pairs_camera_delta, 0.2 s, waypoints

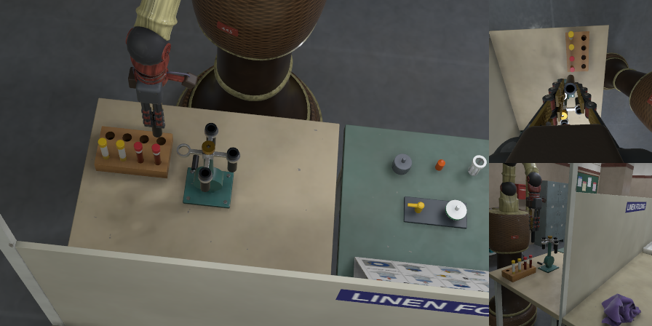R -198 -110 1816, -5 43 90, 10 -90 43, 26. Camera 1908, 4 -43 -90

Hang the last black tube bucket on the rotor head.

position x=+41 y=+17 z=-24 rotation rx=-0.1 ry=+0.4 rz=-0.3 grip=-9
